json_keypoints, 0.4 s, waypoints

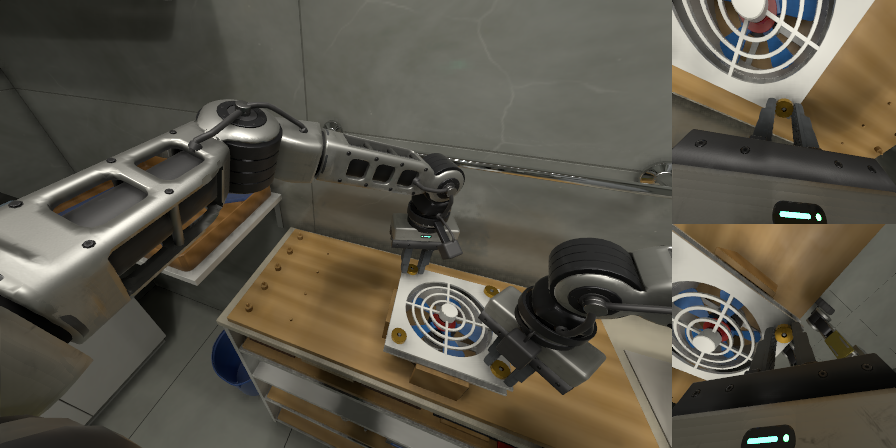R 358 -148 920, 0 0 -100, -64 -77 0, 23. L 510 4 921, 0 0 -100, -27 96 0, 23. Base. Camera 121 29 1328, 73 27 -63, 35 -94 0
{"right": {"points": [357.9, -147.8, 1039.9, 371.3, -131.5, 919.9, 344.0, -164.2, 920.0]}, "left": {"points": [509.5, 4.2, 1041.4, 504.2, 24.3, 921.3, 515.9, -16.8, 921.5]}, "base": [0.0, 0.0, 0.000]}

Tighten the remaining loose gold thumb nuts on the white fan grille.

{"right": {"points": [357.3, -147.0, 1039.8, 377.0, -148.6, 919.9, 338.5, -145.2, 919.8]}, "left": {"points": [508.4, 4.0, 1041.5, 520.1, 19.8, 921.5, 497.3, -11.3, 921.4]}, "base": [0.0, 0.1, 0.000]}
